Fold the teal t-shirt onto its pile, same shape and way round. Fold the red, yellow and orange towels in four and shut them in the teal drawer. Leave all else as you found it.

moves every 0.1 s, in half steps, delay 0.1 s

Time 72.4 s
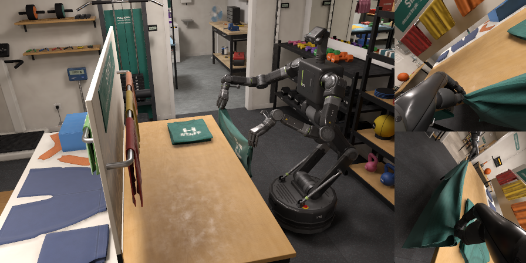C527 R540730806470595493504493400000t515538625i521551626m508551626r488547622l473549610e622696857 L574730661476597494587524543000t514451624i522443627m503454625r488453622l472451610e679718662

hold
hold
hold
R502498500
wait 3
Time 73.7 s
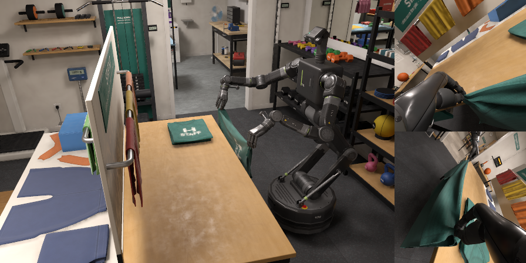C527 R537730806469595492504493400000t515538625i521551626m508551626r488547622l473549610e619697856 L571730660476597494587525543000t514451624i522443627m503454625r488453622l472451610e677718661

B539501500
B546501500
B551501500
B555501500
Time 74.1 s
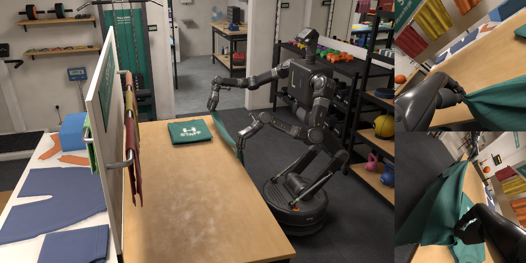C527 R519731801470595493504493400000t515538625i521551626m508551626r488547622l473549610e603697852 L553731656476597494588524542000t514451624i522443627m503454625r488453622l472451610e661718657

B558502499
B560502499
R500498500 B559502500
B557501500
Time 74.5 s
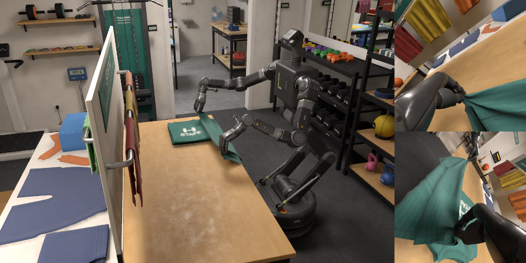C527 R493731795470595493503493400000t515538625i521551626m508551626r488547622l473549610e579697846 L527731650476597494588524542000t514451624i522443627m503454625r488453622l472451610e636718651

B553501500
B548501500
B542501500
B535501500
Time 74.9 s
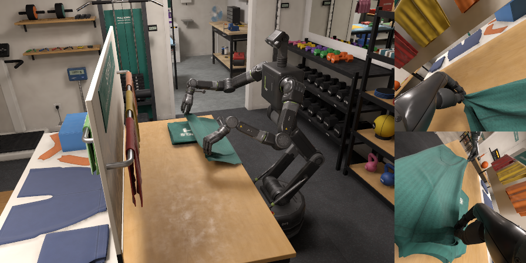C527 R471731790470595493504493400000t515538625i521551626m508551626r488547622l473549610e556697841 L505731645477597494588524542000t514451624i522443627m503454625r488453622l472451610e613718646

B527501500
B519501500
B508500500
hold
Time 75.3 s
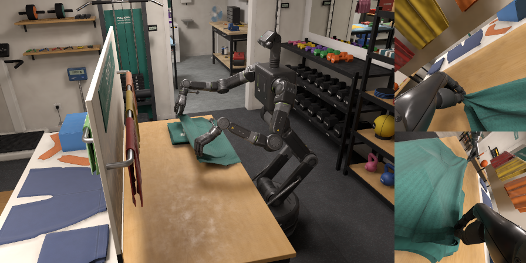C527 R460731788470595493504493400000t515538625i521551626m508551626r488547622l473549610e544697839 L494731642477597494588523542000t514451624i522443627m503454625r488453622l472451610e601718643

hold
hold
hold
hold
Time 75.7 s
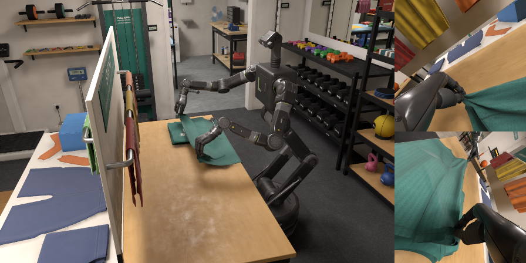C527 R461730788470595493504493400000t515538625i521551626m508551626r488547622l473549610e543697839 L495730642476597494588524542000t514451624i522443627m503454625r488453622l472451610e601718643

hold
hold
hold
hold
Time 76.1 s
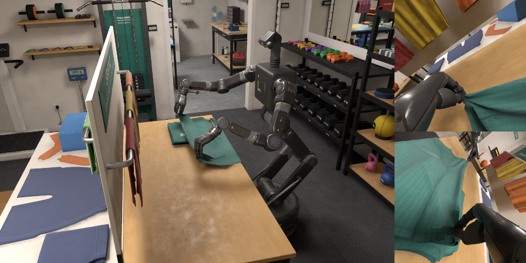C527 R461731788470595493504493400000t515538625i521551626m508551626r488547622l473549610e543697838 L495731642476597494588524542000t514451624i522443627m503454625r488453622l472451610e601718643

hold
hold
hold
hold
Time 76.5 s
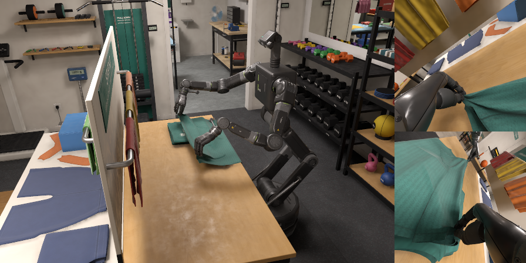C527 R461731788470595493504493400000t515538625i521551626m508551626r488547622l473549610e543697838 L495731642476597494588524542000t514451624i522443627m503454625r488453622l472451610e601718643

hold
hold
hold
hold
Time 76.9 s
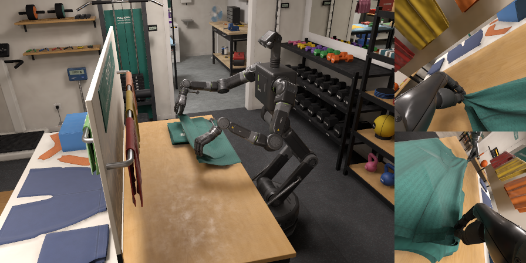C527 R461731788470595493504493400000t515538625i521551626m508551626r488547622l473549610e543697838 L495731642476597494588524542000t514451624i522443627m503454625r488453622l472451610e601718643

R496500499 L498502500
R490504498 L492508498500500498500
R487508495 L488512498501500496500
R485510495 L486514497501500496500
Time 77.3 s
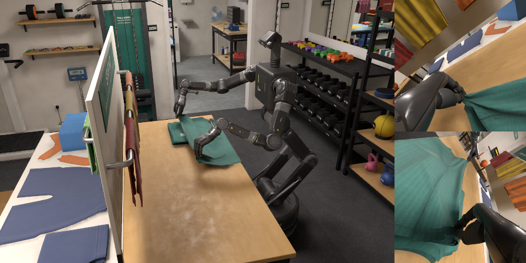C527 R459732788470595493503493400000t515538625i521551626m508551626r488547622l473549610e542697837 L494732642478597495588523542000t514451624i522443627m503454625r488453622l472451610e600718643

R481512494 L484516497501500496500
R478512496 L484518497501500496500
R478514496 L482520496501500496500
R476514495 L481520494501498496500
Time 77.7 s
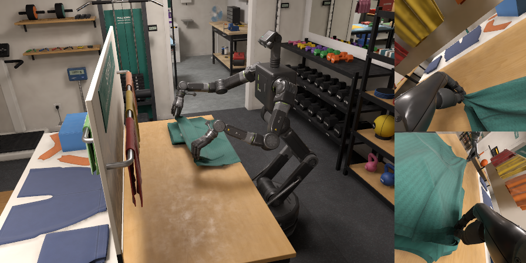C527 R455735786470595493504493400000t515538625i521551626m508551626r488547622l473549610e539696833 L490736641481598495589519542000t514451624i522443627m503454625r488453622l472451610e597718645

R475514493 L480522496501498494500
R475514493 L480522496501500494500
R475514493 L480522496501500494500
R475514495 L480524496501500494500
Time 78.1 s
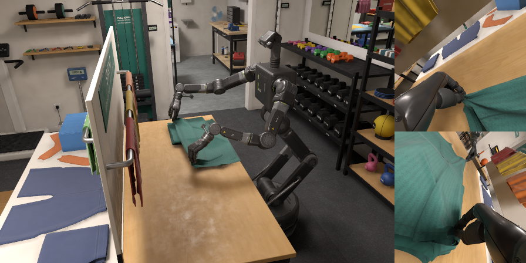C527 R449739785470595492504493400000t515538625i521551626m508551626r488547622l473549610e535694826 L486742640485599496589515543000t514451624i522443627m503454625r488453622l472451610e592717647

R475516495 L480522496501500496500
R475514495 L481520494501500496500
R478512496 L482520496501498496500
R484508497 L484518497501500496500
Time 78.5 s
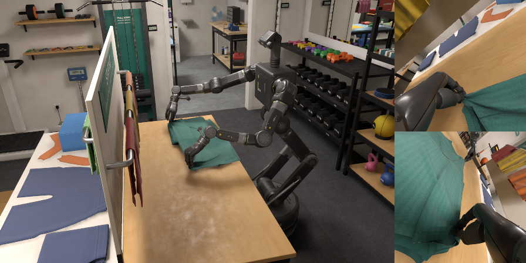C527 R443742784470595492504493400000t515538625i521551626m508551626r488547622l473549610e530688817 L481747639489599497590511543000t514451624i522443627m503454625r488453622l472451610e587715649

R495504497 L492510498500500498500
hold
R504498501502500500500
hold
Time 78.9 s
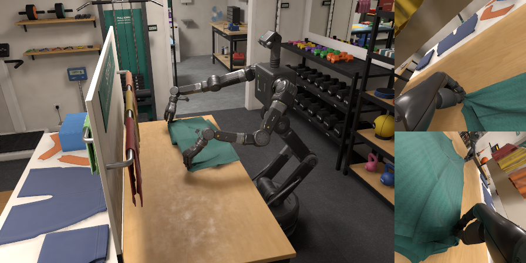C527 R442743783470595493504493400000t515538625i521551626m508551626r488547622l473549610e526682810 L480749639491600498590510543000t514451624i522443627m503454625r488453622l472451610e585714650

hold
L500498500
hold
R504498501
R506500501500500502500 L502498500
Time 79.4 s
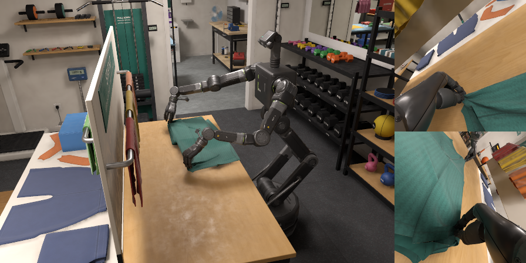C527 R442743783470595493504494400000t515538625i521551626m508551626r488547622l473549610e526681810 L479749639490600498590510543000t514451624i522443627m503454625r488453622l472451610e584714650

R508502502 L504502501500500498500
R509506504499500504500 L504506501
R511506504 L504506501501500496500
R511508504499498504500 L506506501
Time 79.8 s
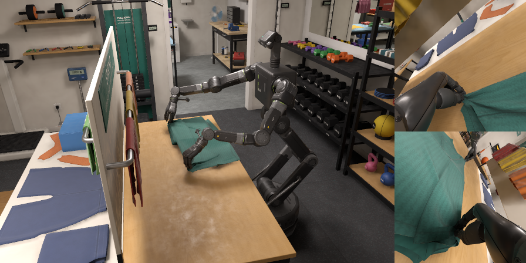C527 R442744784468595493504494400000t515538625i521551626m508551626r488547622l473549610e528686813 L480750639491600498590509543000t514451624i522443627m503454625r488453622l472451610e584714651

R511508504 L505506503500500498500
R512508502500500502500 L504504501500500498500
hold
L502498500
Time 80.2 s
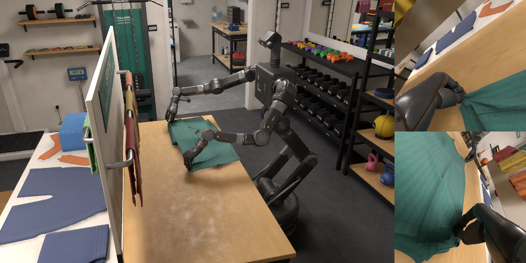C527 R443744784466594492504493400000t515538625i521551626m508551626r488547622l473549610e531690817 L480752639493600498590507543000t514451624i522443627m503454625r488453622l472451610e584714651

hold
Li496531485
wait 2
R505508503498500498500t506544474i497474487 Lt507460475i496530486
Rt504530485i498486493m496496496r499508501l498506501 Lt505476487i497518492m501500498r499492501l498493501
R505506503t501500498i500511501m496514500r499520501l497520502 Lt502507499i498496498m500481502r499479502l498482502
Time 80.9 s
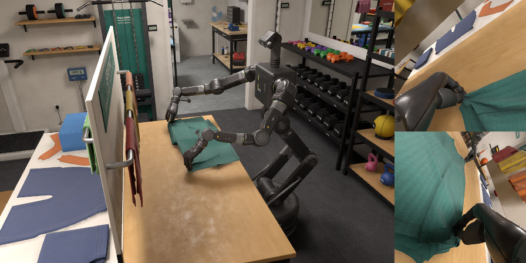C527 R443744784466594492504493400000t515538625i521551626m508551626r488547622l473549610e531690817 L481752639494600498590507543000t514451624i523443627m503454625r488453622l472451610e584714651

Rt501479500i501524501m497525500r499532501l499530500 Lt502529501i498481499m499469502r499471500l500470500
Rt502474500i503528499m499528500r500522500l501524499 Lt502534501i498478498m500471501r500479499
Rt501471500i503527498m499518500r501510498l502514498 Lt501535500i499480498r501491498l502486498
Rt502478499i502522497m500507500r501505498l502506499 Lt499516500i500492499r501493499l501494499
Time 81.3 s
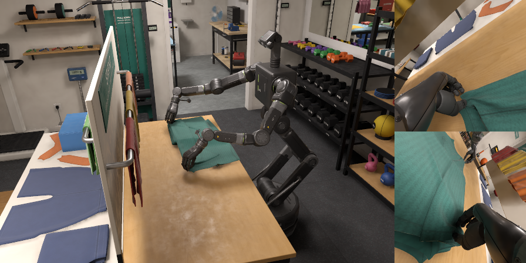C527 R444745784466594491504492400029t514526624i520566626m504573626r486575623l471576611e531690817 L481752639494600498590507543029t516472625i521428626m503427627r486427623l471424611e584714651

Rt502484498i502514497m500501500l501503499 L502496500t499505500i500499500l501498499
Rt502487499
Rt501495500i500502501r500499500l500499500 Lt500498500
R504502503t501515500i498489502m500496499r500496500l500496500
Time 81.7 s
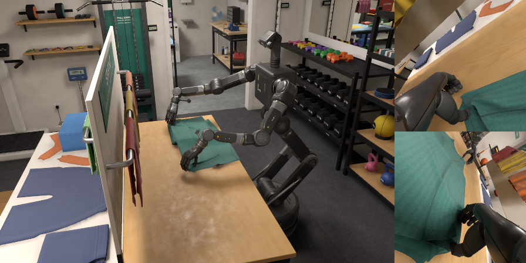C527 R444745784466594492504493400060t515509623i523588622m504580625r487580621l473582609e531690817 L481752639494600498590507543051t515487624i521420625m504421626r487420622l472419609e584714651

Rt502533496i498479501m500492498
Rt504546488i498473497m500488497
Rt504534490i499480497m500489498r500495500l500496500
Rt501513496m500491499r500491500l500491500
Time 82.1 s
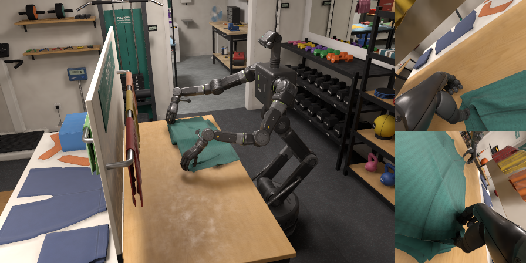C527 R444745784467594492504492400020t516537620i520571624m504572623r487576621l473578609e531690817 L481752639494600498590507543050t515486624i521421625m504421626r487420621l473419609e584714651

Rt499494504i500495500m500494501r500489500l500489500
Rt499489506i501497501r500490500l500490500
R502498502t499488505i501498501m500498501r500493500l500493500 L502496500
R502496502t499491504m500499501r500495500l500495500
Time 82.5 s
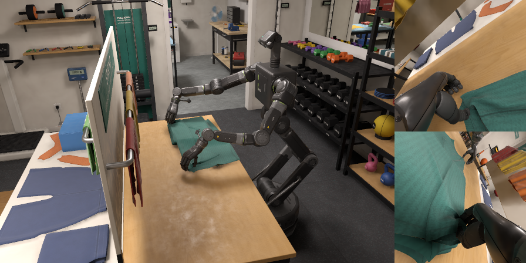C527 R444745784467594491504492400006t516543619i520564624m504563624r487565622l472567609e531690817 L481752639494600498590507543050t515486624i521421625m504421626r487420621l473419609e584714651

Rt499494502i500499500m500499501r500496500 L502494500
R504498501t499496501l500498500
R504496501t500497501r500498500l500498500 L502494502
Rt500497501
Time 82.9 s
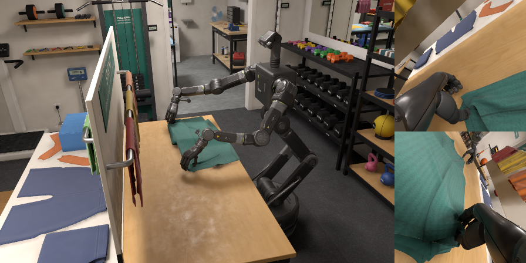C527 R444745784467594491504492400014t516534623i521564625m504562625r487560622l472562609e531690817 L481751639494600498590507543050t515486624i521421625m504421626r487420621l473419609e584714651

R502496500i500500501
R502494500 L500496500
Rt500499500
Rm500499500r500499500l500499500 L502494500
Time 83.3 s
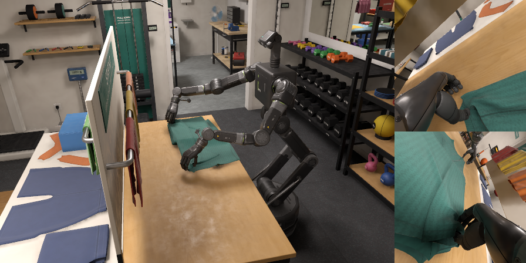C527 R444744784467594491504492400017t515532624i521564625m504562625r487559622l472561609e531690818 L480751640494600498590507543050t515486624i521421625m504421626r487420621l473419609e584714651

R502496498
hold
hold
hold
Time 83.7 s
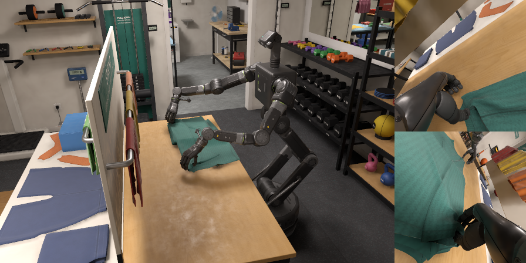C527 R444744784467594491504492400017t515531624i521564626m504561625r487558622l472560609e531690818 L481750640494600498590507543050t515486624i521421625m504421626r487420621l473419609e584714651

hold
R505486503 L504488499
R507474506 L506478499
R511466508 L507468497
R513462509 L509464498
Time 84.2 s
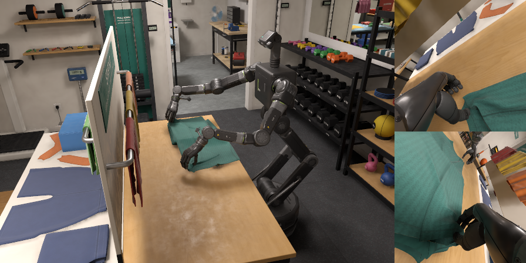C527 R444741785467594492504492400017t515531624i521564626m504561625r487558622l472560609e532691820 L481748639494600498590507543050t515486624i521421625m504421626r487420621l473419609e584714650

R513458509 L509458498
R511456508 L511458496
R513456509t500497501i500502500m500505501r500509500l500509500 L509458496
R513458509t500491501i500507500m500510501l500512500 L509462498
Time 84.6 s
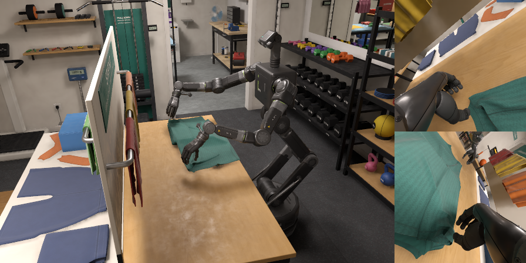C527 R446733787467594492504493400017t515531624i521564626m504561625r487558622l472560609e534691825 L483739639493600498590507543050t515486624i521421625m504421626r487420621l473419609e585713648

R511466506t500486501i500513500m500515501r500513500l500518500 L508466500
R507472506t500486500i500513500m500514500r500515500l500515500 L507472497
R504482503l501510500 L505484497
Rr500508500
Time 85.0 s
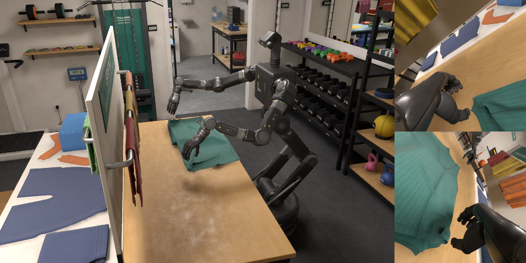C527 R448726788467594492504492400045t515517625i521577626m504577626r487575622l472579609e535690828 L484733638493600498590507543050t515486624i521421625m504421626r487420621l473419609e584711646

hold
hold
hold
R512496502500504498500t500507500i500495500m500494500r500495500l500495500 L511498504t500495500i500505500m500505499r500505500l500505500
R520496504499508494500l500490500 L523498509500502500500t501489499m500504499
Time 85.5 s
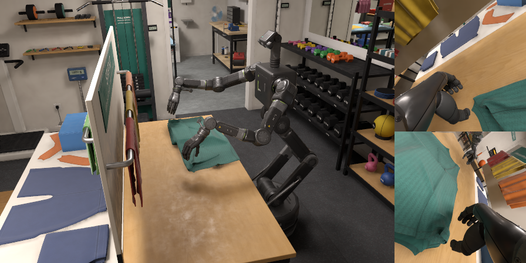C527 R448726788467594491504492400050t515514624i521579626m504579626r487580622l473582609e534690829 L484733638494600498590507543050t515486624i521421625m504421626r487420621l473419609e584711646

R523498509497512493500i500495500m500494500r500495500e515508526 L529498510500504498500t500498500i500502500m500502500r500502500l500502500
R523496509495514493500t500504500i500494500m500494500r500495500l500496500 L531498510500504498500t500495500i500503500m500502500r500502500l500501500
R527498508496516491500t500504500r500495500l500499500 L533496511500504498500t501484497i500510498m501506499r500501500
R529498508496516489500t500509498i500495499m500497499 L536498513500506498500t500496500i500503500m500501500
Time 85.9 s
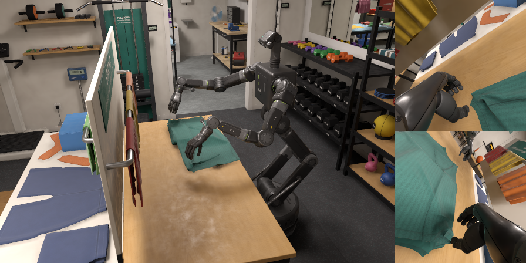C527 R452726790470595493496491401037t515521624i521573626m504572626r487574622l473572609e538692834 L489733640494600498591506541041t515480624i521425625m504424625r487424622l472422609e588713645

R531498510496518489500t500501500i500499500m500499500 L538498514500506498500t500505500i500498500
R533496511496518489500t499500500 L540500514500506498500t499511502
R534496511496520489500 L542498515500506498500m500499500e532506484
R536498511495522487500 L545498517500506498500
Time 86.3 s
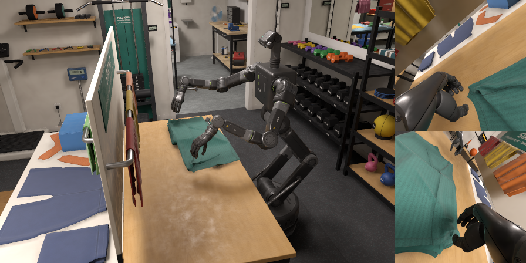C527 R458726792477597493482489402030t515525624i521570625m504569626r487570622l473572609e543695840 L496733643495600499593505537037t515478624i521427625m504426625r487425622l472423609e594715643

R538498512495522487500 L545498519500506498500
R540496514495522487500 L545498519502506498500
R542498515495522485500 L547498518501508496500
R542500515495524485500 L547498518501508496500
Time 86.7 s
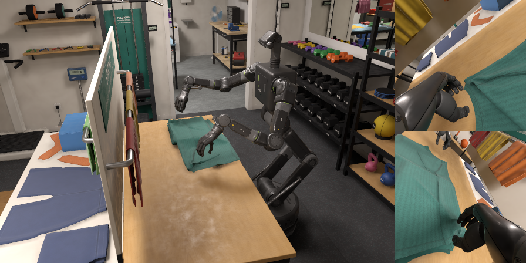C527 R466726794485599493466488407030t515525624i521570626m504569626r487570622l473572609e549697847 L506733647496600499594504533040t515481625i521426625m504426625r487425622l472423609e602716640

R542498513495524485500 L549500522501508496500
R544498513495524485500 L549500522500506498500
R546498515495526485500 L547498522500506498500
R546498515495526485500 L547498520500508498500
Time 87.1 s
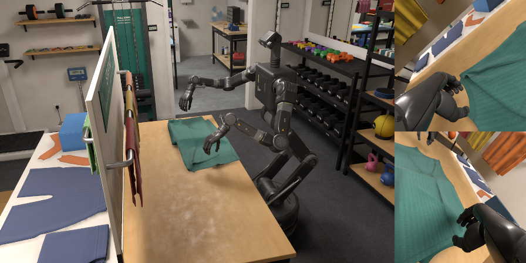C527 R475726797495599491449490415030t515525624i521570626m504569626r487570622l473572609e556697854 L516733652498600499596502528040t515481625i521426625m504426625r487425622l472423609e609718639

R546498515497526487500 L547498520501508496500
R546500515500526492500 L547500522501508496500
R546506513503528495500 L545502521
R547510512505528497500 L543504521
